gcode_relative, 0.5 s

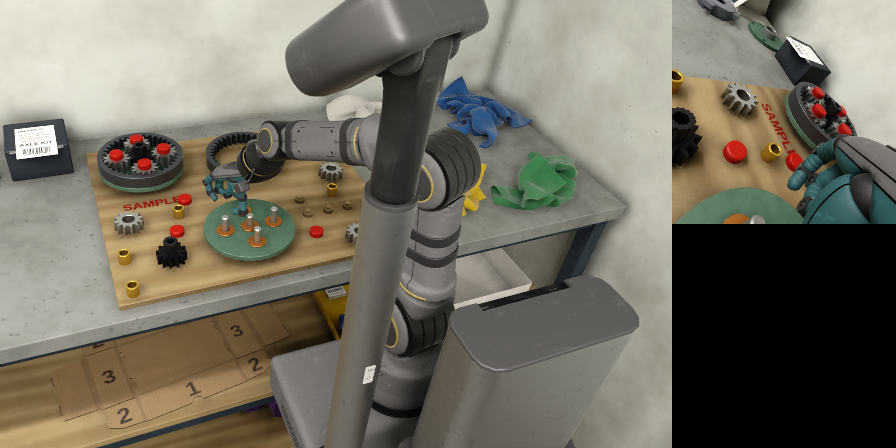R 428 196 89, -3 7 -100, 88 48 1, 27, tips 13 12 91, 13 67 92, 5 37 62. Base. Camera -464 419 814, 69 -35 -63, -38 -92 10

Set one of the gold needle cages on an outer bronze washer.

G91 G1 X0.0 Y-0.3 Z5.3 A-2.2 B-0.6 C0.1 S27.0
M100 (index) -0.1 0.7 1.0
M100 (middle) 0.0 -0.1 1.7
